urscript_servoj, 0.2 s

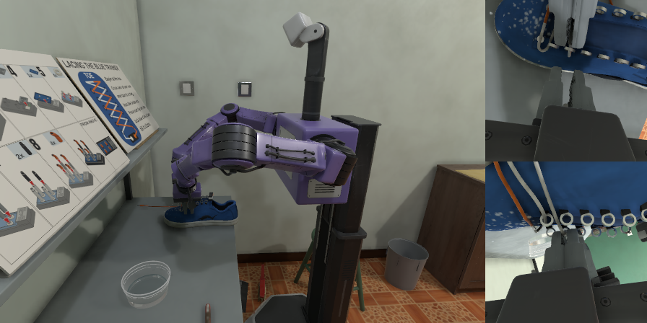R joints 103 42 52 93 -4 -56 111, 490 -76 98, -18 76 -63, -98 -8 17, 4. L joints 108 22 57 99 -53 -47 -12, 481 -20 86, 3 -40 -92, -100 -7 0, 12. Torso joints 739. Base. Camera 379 862 567, -11 -94 -31, -99 10 2
servoj([1.8003, 0.7308, 0.9098, 1.6268, -0.0673, -0.9733, 1.9433]) # right
rq_move(243) # right
servoj([1.8838, 0.3892, 0.9960, 1.7296, -0.9203, -0.8211, -0.2071]) # left
rq_move(221) # left
set_torso([0.739])
set_base([0.000, 0.000, 0.0000])

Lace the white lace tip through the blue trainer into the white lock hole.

servoj([1.7943, 0.7177, 0.9111, 1.6270, -0.0686, -0.9566, 1.9402]) # right
rq_move(255) # right
servoj([1.9087, 0.3148, 0.9738, 1.6995, -0.9151, -0.8486, -0.1399]) # left
set_base([0.000, 0.000, -0.0003])
